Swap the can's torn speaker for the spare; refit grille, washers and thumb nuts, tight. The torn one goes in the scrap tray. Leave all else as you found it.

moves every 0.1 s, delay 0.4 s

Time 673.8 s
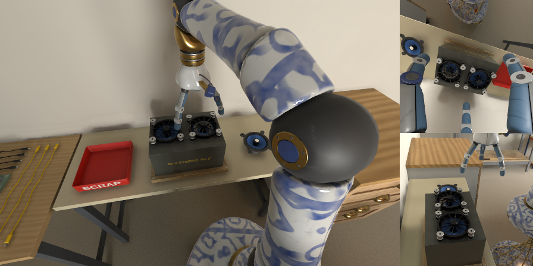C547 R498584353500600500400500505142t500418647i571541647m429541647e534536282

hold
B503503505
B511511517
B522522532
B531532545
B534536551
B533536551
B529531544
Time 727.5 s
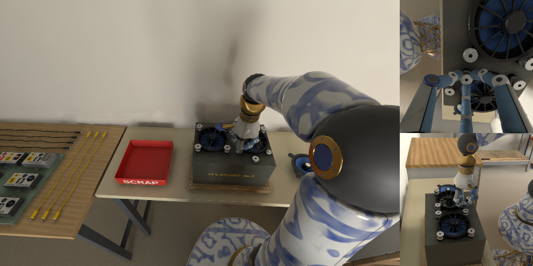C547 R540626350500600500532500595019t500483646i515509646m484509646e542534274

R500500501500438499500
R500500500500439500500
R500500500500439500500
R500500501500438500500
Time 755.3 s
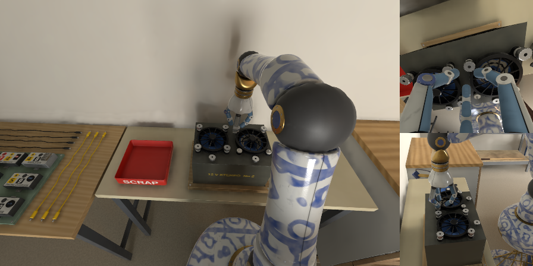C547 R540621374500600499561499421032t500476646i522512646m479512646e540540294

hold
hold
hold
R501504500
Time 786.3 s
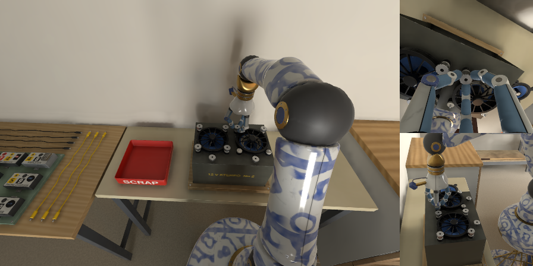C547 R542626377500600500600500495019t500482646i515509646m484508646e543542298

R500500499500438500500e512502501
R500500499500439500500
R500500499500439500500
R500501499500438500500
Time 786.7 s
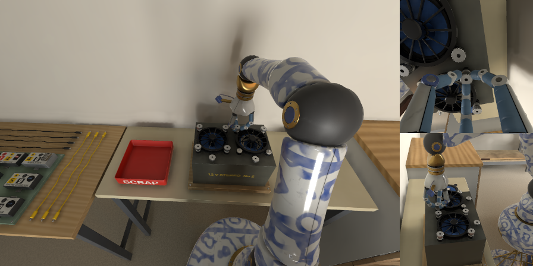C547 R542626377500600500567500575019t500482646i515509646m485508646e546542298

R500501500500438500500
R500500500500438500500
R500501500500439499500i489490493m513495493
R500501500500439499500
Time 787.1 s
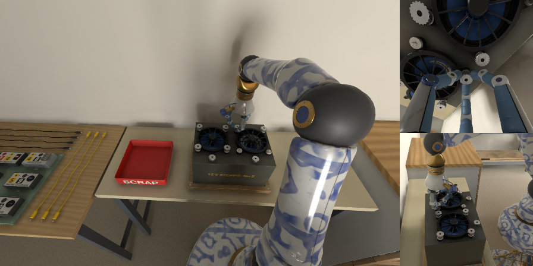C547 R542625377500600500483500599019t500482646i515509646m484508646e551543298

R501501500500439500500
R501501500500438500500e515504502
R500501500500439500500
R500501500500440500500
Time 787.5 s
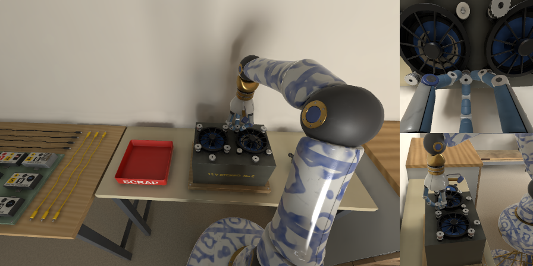C547 R541625377500600500418500557019t500482646i514509646m484508646e555544299

R500501500500447500500
R500501500500457500500
R500501500500475500500
R500501500500491500500
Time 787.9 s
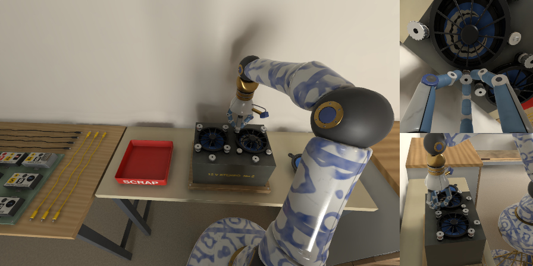C547 R541626377500600500408500462019t500482646i515508646m485509645e560546300

hold
hold
R500499500
R500497500i487492493m511493494
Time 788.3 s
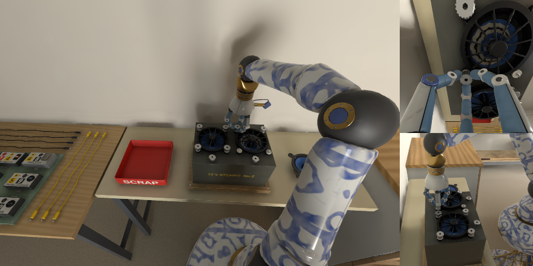C547 R541626377500600500447500415019t500482646i515508646m485509645e564547301

R500493500
R500489500500502500500
R497490501500509500500
R492492504500518500500
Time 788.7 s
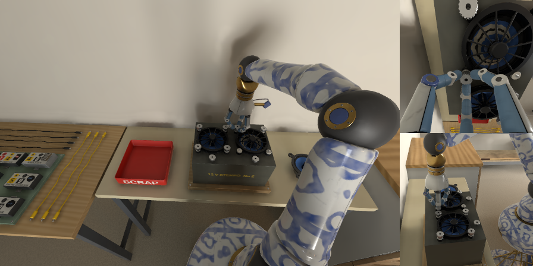C547 R541626377500600500448500414019t500482646i516508646m485509645e564547301

R484495506500533500500
R476498509500547500500
R468500513500554500500
R462500515500556501500
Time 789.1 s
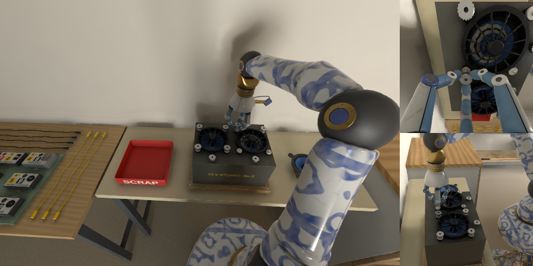C547 R541622377500600500446500416019t500482646i515508646m485508645e563546300

R463500514500557500500
R469500512500555500500
R477501509501545500500
R485504506501534500500
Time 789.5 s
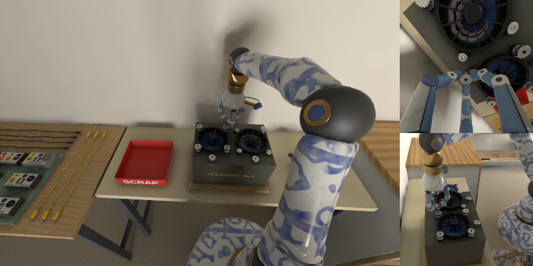C547 R532621381500600500406500465019t500482646i515508646m485508645e555547304

R492512502500519501500
R498520501500507501500
R501520500e505504504
R500515500
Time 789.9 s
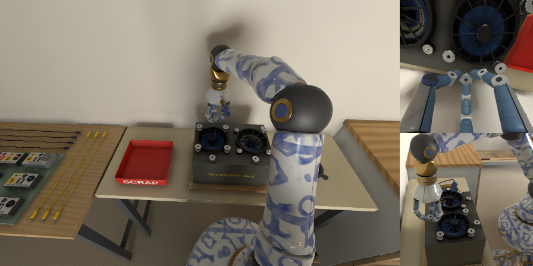C547 R518621386500600500408500539019t500482646i515508646m485508645e546550310

R500509500
R500505500
hold
hold
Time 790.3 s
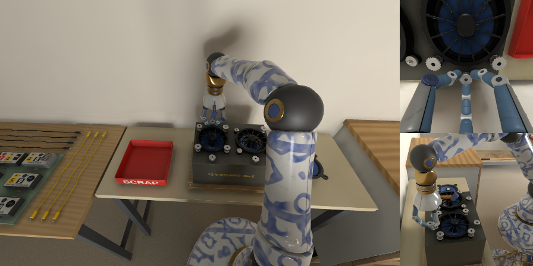C547 R516627387500600500416500555019t500482646i515508646m485508645e545552312

Rt500507497i491494495m509496496
Rt500502499i497498499m503499499
Rt500499500i501500500m499500500
R500499500t500499500i501500500m499500500
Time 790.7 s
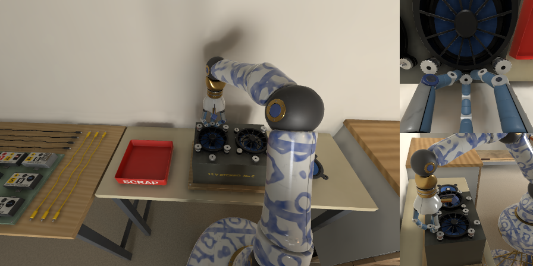C547 R516630387500600500416500554019t500482646i515508646m485508645e545552313

R500495500t500498500i502501500m499501500
R500489500t500498500i502501500m498501500
R500480500t500497500i502501500
R501477500500501500500i503502500m498501500
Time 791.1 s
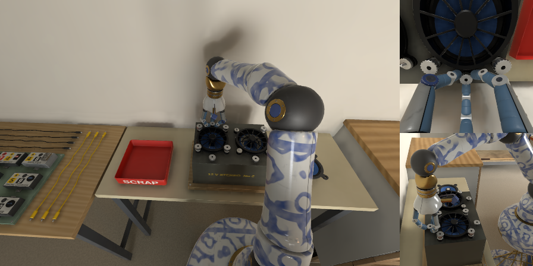C547 R516630387500600500416500554021t500481646i516509646m484509646e545552313

R502483499500509500500m498502500
R505492499500521500500t500499500i502501500m498502500
R509497498500536500500
R512499497499549500500
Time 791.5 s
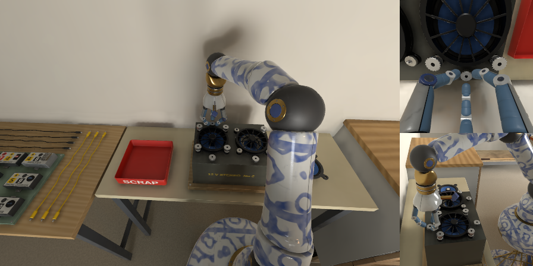C547 R516627387500600500416500554025t500479646i518510646m482510646e545551312

R517499496499555500500m499500501
R522500495500557500500m499500501
R527499494500558500500
R530500493500558500500
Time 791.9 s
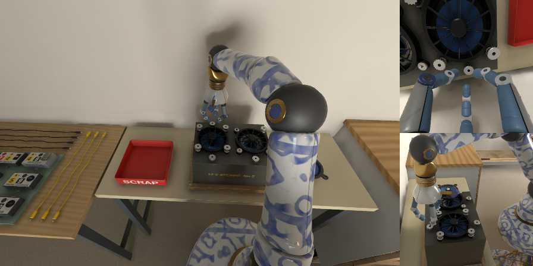C547 R518621387500600500436500577031t500476646i520512646m480512646e544550310

R533500493500558500500
R534500493500558500500
R534500493499557500500
R534500493499557500500
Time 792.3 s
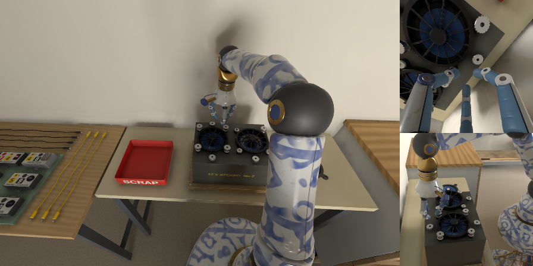C547 R527621385500600500512500599032t500476646i521512646m479512647e543547306

R534499492500558500500
R534499492500558500500
R533500492500557500500
R531500494500557500500e505498497
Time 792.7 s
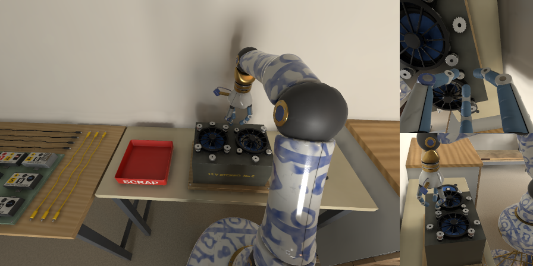C547 R541621382500600500583500556032t500476646i521512646m479512647e544544302

R528500494499558500500
R524500495499557500500
R519500496499556499500
R514500497500553499500
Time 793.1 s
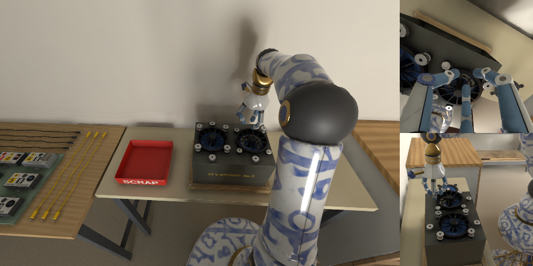C547 R556621378499600500597501476032t500476646i521512646m479512647e545543299

R510500498500542500500
R506500498500527500500
R503500499500514500500
hold
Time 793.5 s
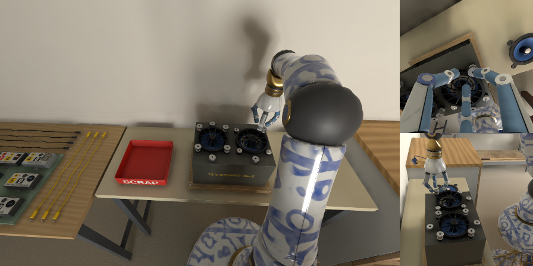C547 R566621376500600500547500412032t500476646i521512646m479512647e546543299

hold
hold
hold
R500504500
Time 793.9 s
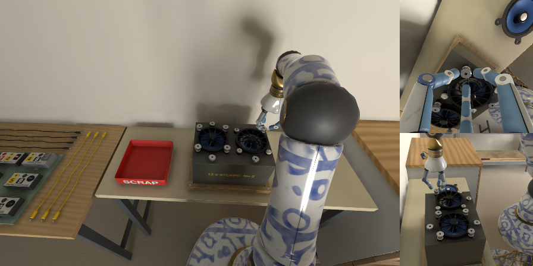C547 R569621375500600500504500400032t500476646i521512646m479512647e545543299

R500508500
R500511501
R500510501
R500506500
hold
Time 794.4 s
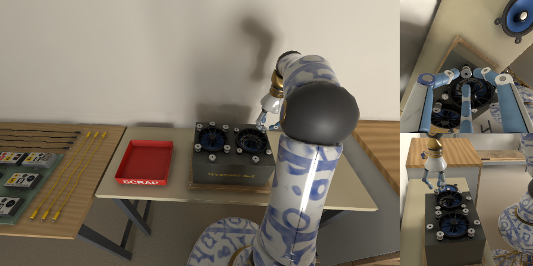C547 R569622375500600500504500400032t500476646i521512646m479512647e545543299

R500500500
hold
Rt500502501i498499500m503499500
Rt500504501i496498500m505498500
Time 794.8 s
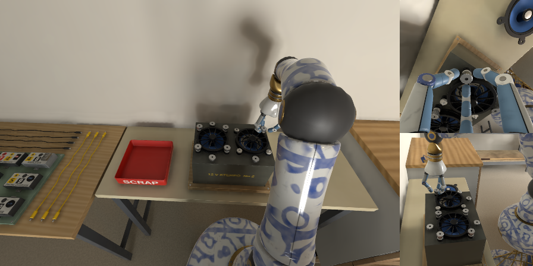C547 R569626376500600500504500400032t500476646i521512646m479512647e545543300

Rt500504500m505497500
Rt500506500i496498500m505497500
R500500500500499500500t500506500i496498500m505497500
Rt500501500i498499500m501499500
Rt500507496i490494495m510494494
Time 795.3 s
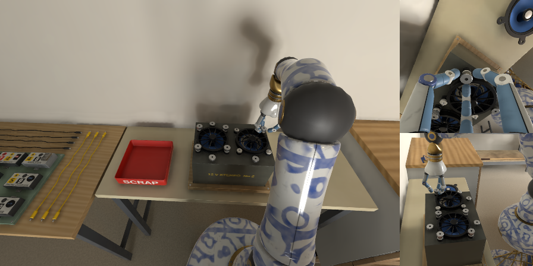C547 R569626376500600500504500400028t500478647i519511647m481511647e545543300

R500501500500499500500t500515492i481489489m520489488
R500500500500497500500t500520489i475486483m526485482
R501500500500490500500t500517491i478488486m522487486
R501500500500481500500t500513494i483491490m517489490
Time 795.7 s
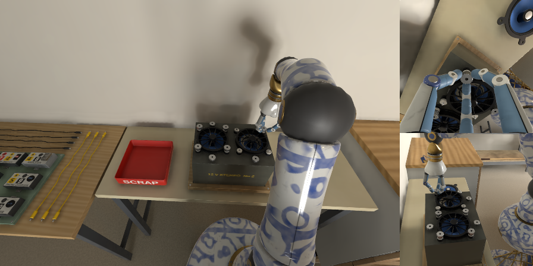C547 R569626376500600500505500400022t500482648i517510647m484510648e545543300

R500499500500464499500
R500499500500448499500i485489491m519491490
R500499500500440500500t500514493i484488490m520491489
R500499500500439500500t500516492i481487488m523490487
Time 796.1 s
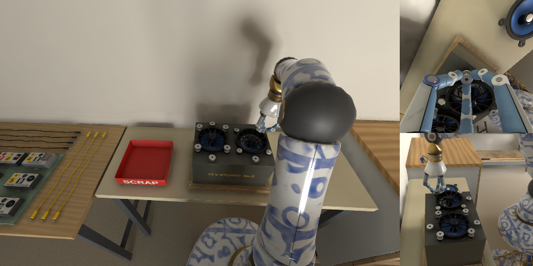C547 R569626376500600500511500401018t500483646i515509646m485509646e545544300

R500500500500438500500t500518490i479486486m525488484
R500500500500438500500t500519490i478485485m526487483
R501499500500438500500
R501499500501438500500
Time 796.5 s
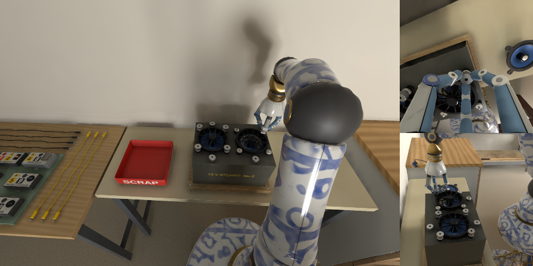C547 R569626376500600500562500422018t500483646i514510646m484508647e548543300

R500500500501438500500e512500496
R500499500500438500500
R501499500500439500500
R500500500500439500500
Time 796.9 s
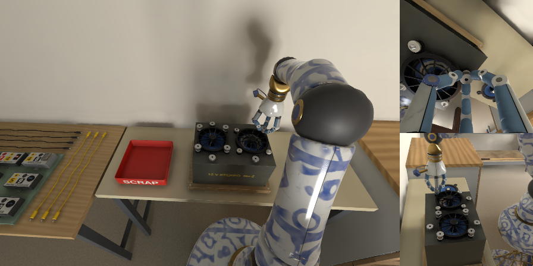C547 R569626376500600500599500511018t500483646i514509646m485508646e551543299

R500500500500439500500
R500500500500438500500
R500500500500438500500
R500500500500438500500
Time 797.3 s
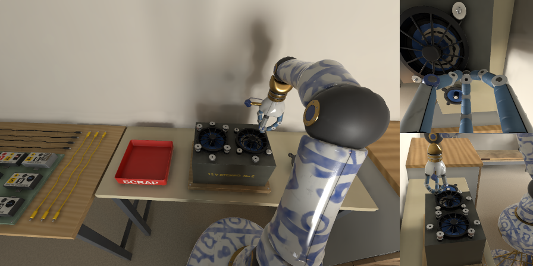C547 R569626376500600500553500585018t500483646i515509646m485508646e555543298

R500500500500439500500
R500500500500439500500
R500500500500438500500
R501500500500438500500
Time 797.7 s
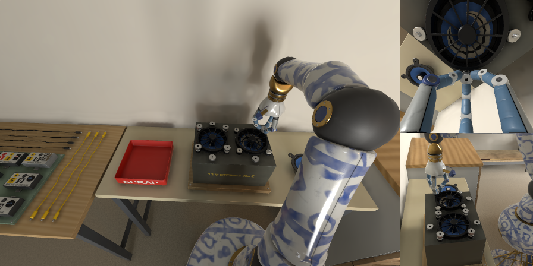C547 R569626376500600500466500594018t500483646i515509646m485508646e559544297

R500500500500439500500e514503498
R500500499501440500500
R500500499501447500500
R500500500500457500500
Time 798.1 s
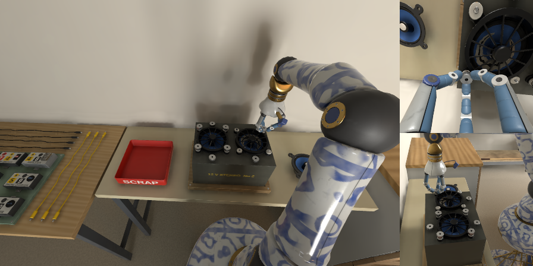C547 R569626376500600500405500532018t500483646i515509646m485508646e562545297

R501500500500475500500m526488484
R500500500500491500500
hold
Rt500516491i481486487m523490486
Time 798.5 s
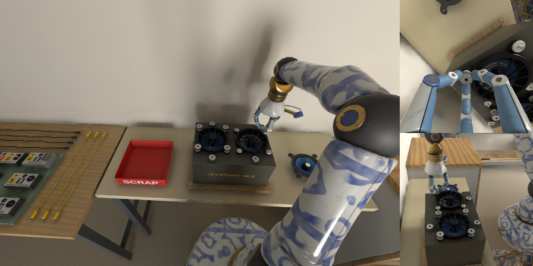C547 R569626376500600500409500458018t500483646i514509646m485508646e568546296

Rt500510495i488491493m515493492
R501499500t500503499i496497498m505498498
R501498500500501500500t500499500i500501500m499500500
R500498500500502500500t500499500i500501500m499500500
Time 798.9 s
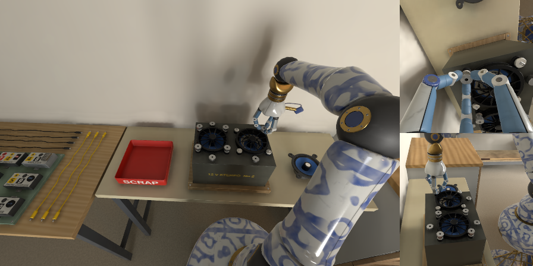C547 R569626376500600500426500432018t500483646i515509646m485509646e569546296

R500498500500504500500t500498500i501500500m499500500
R500499500500510500500i502500499m499501499
R500499500500519500500t500498499i502501499m498501499
R500499500500536500500
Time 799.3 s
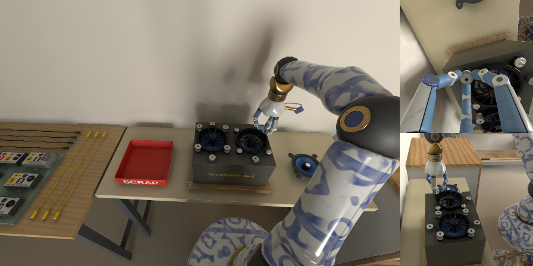C547 R569626376500600500426500433020t500482646i516509646m484509647e569546296

R500500500500551500500t500499500
R500500500500559500500t500499501i501500501
R500499500499561500500t500499501i501500501
R500499500500562500500m499501501
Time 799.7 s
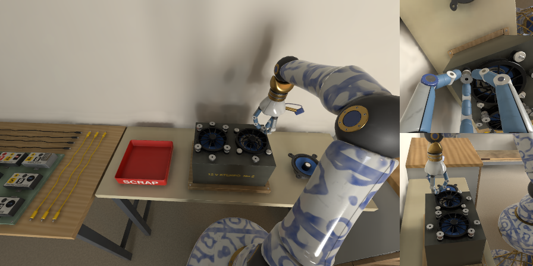C547 R569626376500600500416500445025t500480646i518510646m482511646e568546296

R500500500500562500500t500499500
R500500500500561501500
R500500500500561501500
R500500500500561500500
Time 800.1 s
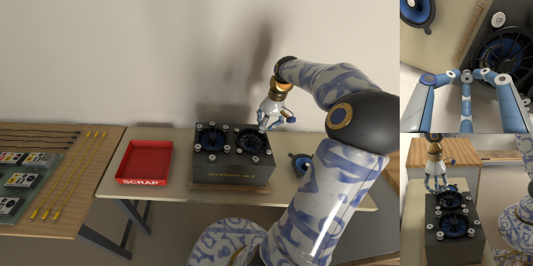C547 R569625376500600500403500523028t500478646i519511646m481511646e563545297

R500499500500561500500
R500499500500561500500
R500500499500562500500
R499500500500562501500e495500501
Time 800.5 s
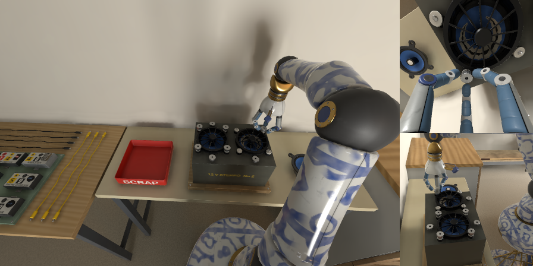C547 R569625376500600500457500590029t500477646i520511646m480512647e559544297

R500500500500561501500
R501500500500562500500
R500499500500561500500
R499499500500561500500
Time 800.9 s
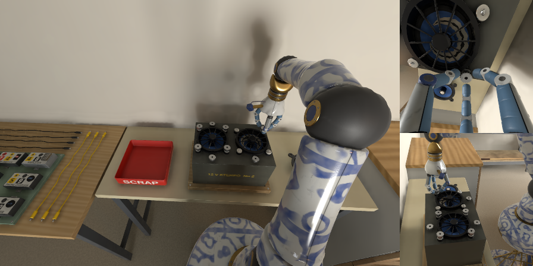C547 R569625376500600500544500590029t500477646i520511646m480512647e555543298

R500500499500561500500
R500500499500562500500
R500499500500561501500
R500499500500561501500
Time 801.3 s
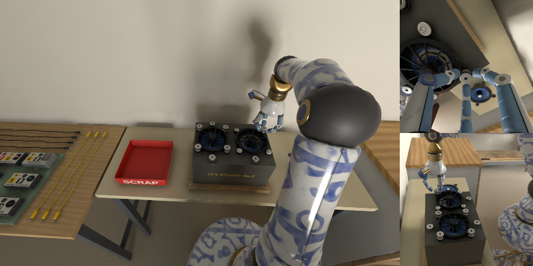C547 R569625376500600500598500521029t500477646i520511646m480512647e552543298

R500500500500560500500
R499500500500553500500
R499500500500543500500
R500500500499525500500
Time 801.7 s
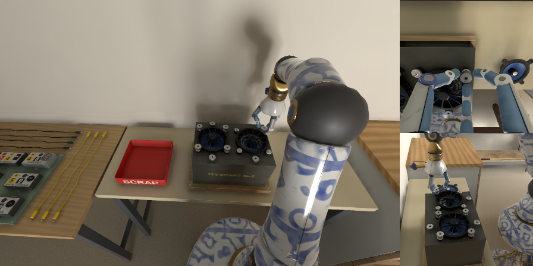C547 R569625376500600500578500437029t500477646i520511646m480512647e548543299

hold
R500500500500501500500
hold
Rt500502500i498499500m503498499
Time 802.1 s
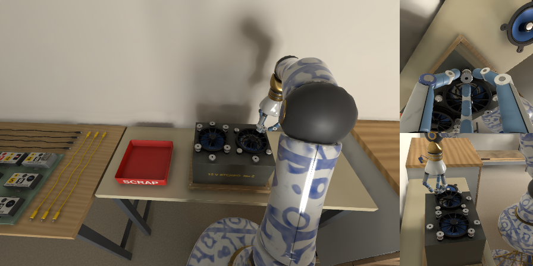C547 R569625376500600500512500401029t500477646i520511646m480512647e545543300

Rt500505500i496498500m505497499
R500501500500499500500m505497500
R500502500t500505500i496498500m504497500
R500502500500499500500t500501499i499499499m501499499
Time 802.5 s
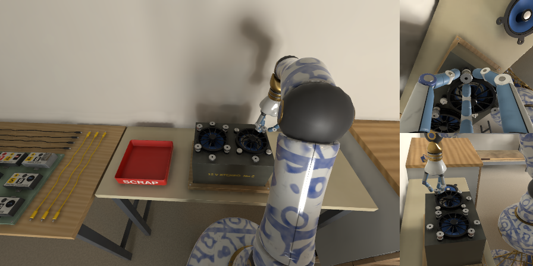C547 R569625376500600500504500400029t500477646i520511646m480512647e545543300

R500502500500499500500t500505498i494496497m506496497
R500501500500497500500t500509496i489493494m511493494
R500501500500490500500t500511495i487492493m514492492
R500501500500481500500m513493493
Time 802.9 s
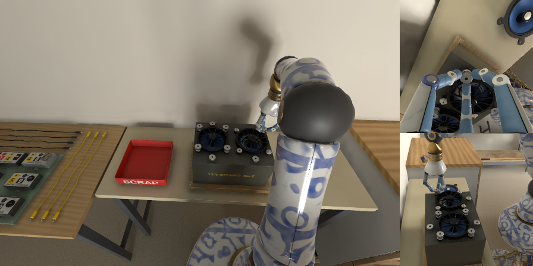C547 R569625376500600500505500400022t500481647i517510647m484510647e545543300

R500500500500464500500
R501500500500448500500t500509496
R500500500500440500500e511499497
R500500500500438500500
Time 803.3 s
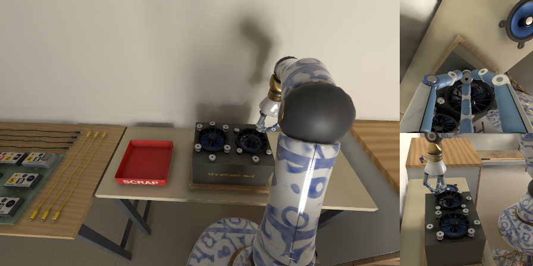C547 R569626376500600500515500401019t500482646i516509646m485509646e545543300

R500501500500439500500
R500501500500439500500
R501500500501438500500
R501501500501438500500i489491494m514495493
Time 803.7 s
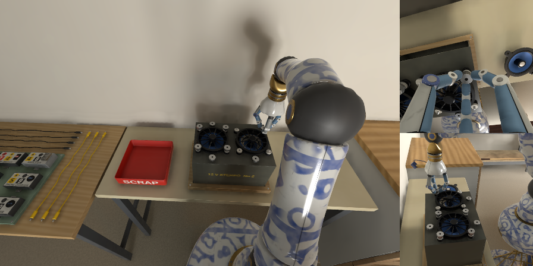C547 R569626376500600500578500438019t500483646i515510646m484508646e548543300

R500501500500439500500
R500501500500439499500
R500501500500438500500
R500501500500438500500
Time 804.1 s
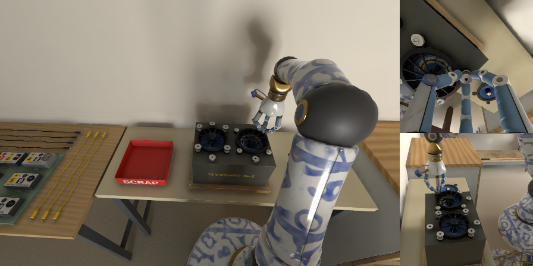C547 R569626376500600500597500523019t500482646i515510646m484508646e552543299

R500501500500438500500
R500501500500439500500e512502498
R500501500500438500500
R500501500500439500500
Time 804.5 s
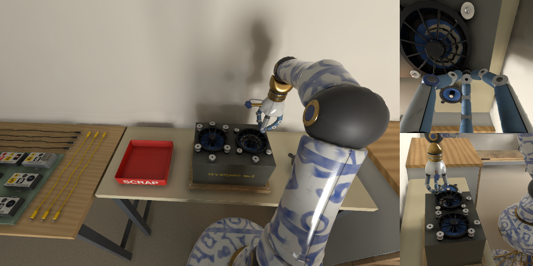C547 R569626376500600500543500590019t500482646i515509646m485509646e555543298

R500501500500439499500
R500501500500438499500
R500501500500438500500
R500502500500439500500
